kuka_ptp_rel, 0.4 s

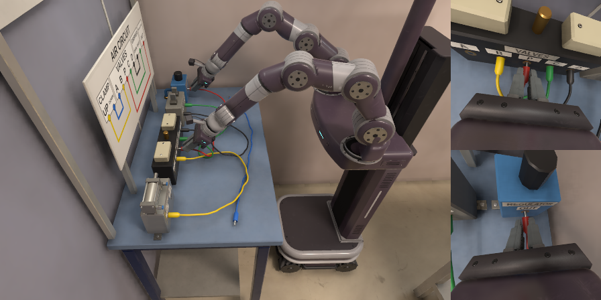R joints 13 55 -5 90 90 -8 65, 655 -353 64, 59 -27 -76, 4 -93 36, 14. L joints -13 30 43 65 70 -4 122, 651 68 64, 68 -9 -73, -3 -100 9, 14. Torso joints 681. Base. Camera 498 835 787, 1 -72 -70, -100 1 -2

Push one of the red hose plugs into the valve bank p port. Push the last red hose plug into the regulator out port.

R: PTP_REL {A1 -0.08, A2 1.42, A3 -1.57, A4 -0.44, A5 4.59, A6 -0.10, A7 -4.58}
R: GRIP(0.0)
L: PTP_REL {A1 0.01, A2 0.27, A3 -0.32, A4 0.08, A5 0.06, A6 0.01, A7 -0.07}
L: GRIP(0.0)
SET_base({forward -0.1, left 0.0, turn_left -0.04})
